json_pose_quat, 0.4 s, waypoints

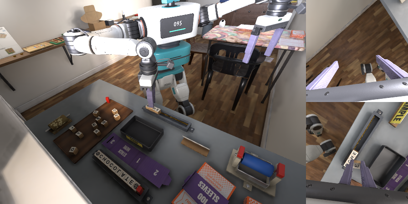R 405 -279 92, -1 -1 -100, 82 -58 -1, 23. L 482 229 228, 0 0 -100, 0 -100 0, 128. Camera 873 -435 526, -71 25 -66, 39 92 -8
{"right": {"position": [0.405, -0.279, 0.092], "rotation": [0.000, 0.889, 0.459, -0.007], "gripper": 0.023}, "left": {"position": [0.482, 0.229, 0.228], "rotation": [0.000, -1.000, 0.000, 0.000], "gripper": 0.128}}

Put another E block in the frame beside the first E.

{"right": {"position": [0.430, -0.238, 0.071], "rotation": [0.000, 0.963, 0.269, -0.002], "gripper": 0.015}, "left": {"rotation": [0.000, -1.000, -0.001, 0.000]}}
